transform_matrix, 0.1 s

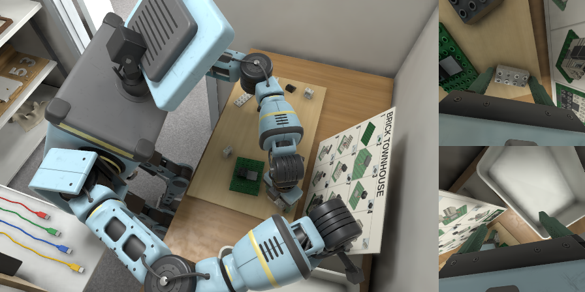R 620 -269 213, -1 -1 -100, -52 -85 1, 110. L 541 -70 30, 0 0 -100, 79 -61 0, 76. Base. Camera 490 -487 986, -16 51 -85, 97 23 -4
right matrix: 0.851 -0.524 -0.006 0.620 -0.524 -0.851 -0.010 -0.269 0.000 0.012 -1.000 0.213; gripper: 0.110
left matrix: 0.613 0.790 0.001 0.541 0.790 -0.613 0.001 -0.070 0.002 0.000 -1.000 0.030; gripper: 0.076
base: 0.000 0.000 0.000

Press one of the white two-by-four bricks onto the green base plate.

right matrix: 0.852 -0.524 -0.006 0.620 -0.524 -0.852 -0.010 -0.269 0.000 0.012 -1.000 0.213
left gripper: 0.053
